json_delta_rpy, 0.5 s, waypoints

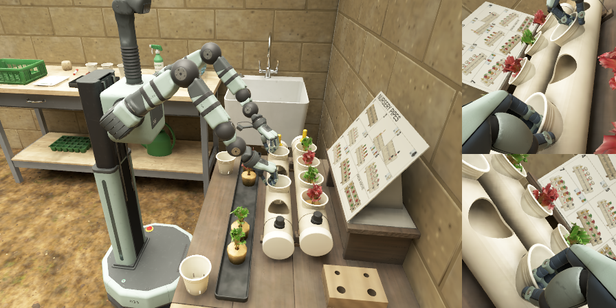R 610 -200 120, 16 1 -99, 98 13 16, 0, tips 14 30 104, 19 43 106, 4 41 104, -10 43 102. L 609 37 119, 18 -10 -98, -78 60 -20, 0, tips 13 -32 104, 17 -45 106, 3 -42 104, -11 -43 103. Base. Camera 593 -1178 796, -11 86 -50, 99 13 0

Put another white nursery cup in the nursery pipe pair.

{"right": {"position": {"x": -0.8, "y": -0.2, "z": 17.6}, "rotation": {"roll": 0.0, "pitch": 0.1, "yaw": 0.0}, "grip": 0.01, "thumb": {"thumb_x": 0.0, "thumb_y": -1.1, "thumb_z": 0.0}, "index": {"index_x": 0.0, "index_y": 1.1, "index_z": 0.1}, "middle": {"middle_x": 0.0, "middle_y": 2.2, "middle_z": 0.3}, "ring": {"ring_x": -0.1, "ring_y": 1.1, "ring_z": 0.0}}, "left": {"position": {"x": -0.2, "y": 0.4, "z": 17.7}, "rotation": {"roll": -0.4, "pitch": 0.3, "yaw": 0.0}, "grip": 0.02, "thumb": {"thumb_x": 0.0, "thumb_y": 1.2, "thumb_z": 0.0}, "index": {"index_x": -0.1, "index_y": -1.1, "index_z": -0.1}, "middle": {"middle_x": -0.1, "middle_y": -2.2, "middle_z": 0.3}, "ring": {"ring_x": 0.0, "ring_y": -1.0, "ring_z": 0.0}}, "base": {"forward": 0.1, "left": -0.1, "turn_left": 0.0}}
